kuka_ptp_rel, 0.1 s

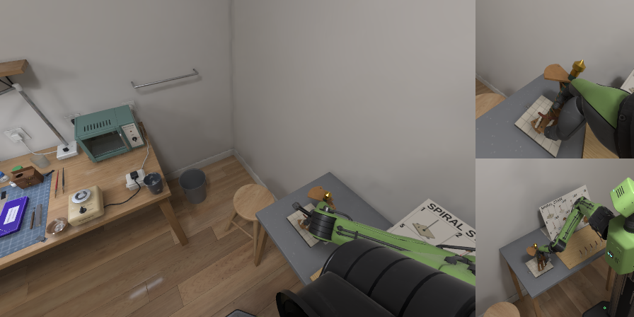R joints -39 55 120 -74 121, 292 -449 138, 22 2 -98, 21 -98 3, 26, tips 15 18 124, 15 76 125, 7 44 74, -10 40 66. Torso joints 862. Base. Head -29 46. Camera 121 -39 818, 61 -33 -72, -48 -88 0

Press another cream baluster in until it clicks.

PTP_REL {A1 -0.53, A2 1.00, A3 0.61, A4 0.39, A5 -0.59}
